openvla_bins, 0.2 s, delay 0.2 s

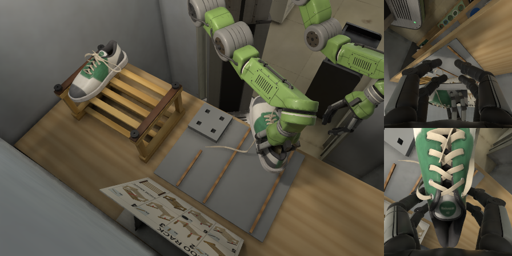R 269 56 901, 3 38 92, 100 -9 0, 71, tips 19 -47 147, 18 40 146, -18 41 146, -18 -44 146. L 481 -13 957, -51 54 66, 26 84 -49, 23, tips 18 19 146, 18 -19 146, -18 -8 147, -18 31 147. Base. Camera 1024, -4 -49 -87

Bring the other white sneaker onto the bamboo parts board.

128 128 128 128 128 128 113 128 128 128 128 128 128 128 128 128 128 128 128 128 128 128 128 128 128 46 128 128 128 128 128 128 128 128 128 128 128 128 145 168 105
